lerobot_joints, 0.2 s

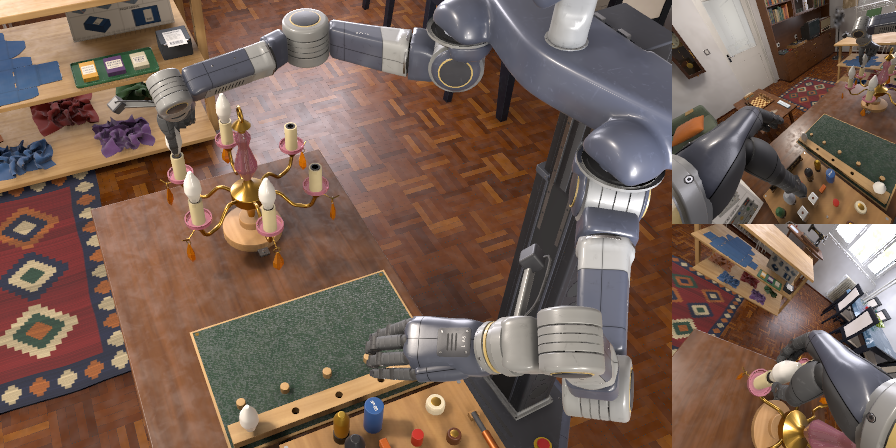R joints 38 89 -90 42 54 -100 108, 597 -480 247, 2 -2 -100, -27 -96 1, 30, tips 14 24 124, 24 68 125, 6 70 125, -10 43 56, -22 42 51. L joints 50 71 -19 79 84 -111 -6, 487 309 432, -7 -41 -91, -85 50 -16, 96, tips 15 12 123, 21 -106 124, 4 -106 125, -13 -107 122, -28 -104 102. Torso joints 647. Base. Camera 830 738 1217, -32 -62 -72, -89 45 0
{"right_j1.pos": 37.5, "right_j2.pos": 89.5, "right_j3.pos": -90.4, "right_j4.pos": 42.5, "right_j5.pos": 53.7, "right_j6.pos": -100.4, "right_j7.pos": 107.8, "right_grip.pos": 31, "right_thumb_x.pos": 13.8, "right_thumb_y.pos": 24.1, "right_thumb_z.pos": 124.3, "right_index_x.pos": 24.0, "right_index_y.pos": 68.1, "right_index_z.pos": 125.4, "right_middle_x.pos": 6.4, "right_middle_y.pos": 69.7, "right_middle_z.pos": 125.5, "right_ring_x.pos": -10.2, "right_ring_y.pos": 42.8, "right_ring_z.pos": 56.0, "right_little_x.pos": -21.8, "right_little_y.pos": 41.5, "right_little_z.pos": 50.8, "left_j1.pos": 50.1, "left_j2.pos": 70.6, "left_j3.pos": -18.6, "left_j4.pos": 79.4, "left_j5.pos": 84.1, "left_j6.pos": -111.5, "left_j7.pos": -6.3, "left_grip.pos": 100, "left_thumb_x.pos": 15.1, "left_thumb_y.pos": 12.0, "left_thumb_z.pos": 123.1, "left_index_x.pos": 21.1, "left_index_y.pos": -105.7, "left_index_z.pos": 124.2, "left_middle_x.pos": 4.0, "left_middle_y.pos": -106.2, "left_middle_z.pos": 125.3, "left_ring_x.pos": -12.5, "left_ring_y.pos": -106.9, "left_ring_z.pos": 121.5, "left_little_x.pos": -28.1, "left_little_y.pos": -104.4, "left_little_z.pos": 102.2, "t1.pos": 646.7, "forward.pos": 0.0, "left.pos": 0.0, "turn_left.pos": 0.0}

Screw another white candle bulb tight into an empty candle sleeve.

{"right_j1.pos": 43.9, "right_j2.pos": 89.9, "right_j3.pos": -91.8, "right_j4.pos": 53.6, "right_j5.pos": 53.2, "right_j6.pos": -94.5, "right_j7.pos": 100.6, "right_grip.pos": 37, "right_thumb_x.pos": 13.8, "right_thumb_y.pos": 21.1, "right_thumb_z.pos": 124.3, "right_index_x.pos": 23.9, "right_index_y.pos": 72.1, "right_index_z.pos": 125.4, "right_middle_x.pos": 6.4, "right_middle_y.pos": 73.7, "right_middle_z.pos": 125.5, "right_ring_x.pos": -10.5, "right_ring_y.pos": 42.3, "right_ring_z.pos": 55.8, "right_little_x.pos": -21.4, "right_little_y.pos": 41.5, "right_little_z.pos": 50.7, "left_j1.pos": 50.2, "left_j2.pos": 70.4, "left_j3.pos": -18.7, "left_j4.pos": 79.6, "left_j5.pos": 84.1, "left_j6.pos": -111.5, "left_j7.pos": -6.3, "left_grip.pos": 100, "left_thumb_x.pos": 15.1, "left_thumb_y.pos": 12.0, "left_thumb_z.pos": 123.1, "left_index_x.pos": 21.1, "left_index_y.pos": -105.7, "left_index_z.pos": 124.2, "left_middle_x.pos": 4.0, "left_middle_y.pos": -106.2, "left_middle_z.pos": 125.3, "left_ring_x.pos": -12.5, "left_ring_y.pos": -106.9, "left_ring_z.pos": 121.5, "left_little_x.pos": -28.1, "left_little_y.pos": -104.4, "left_little_z.pos": 102.2, "t1.pos": 647.8, "forward.pos": 0.0, "left.pos": 0.1, "turn_left.pos": 0.0}
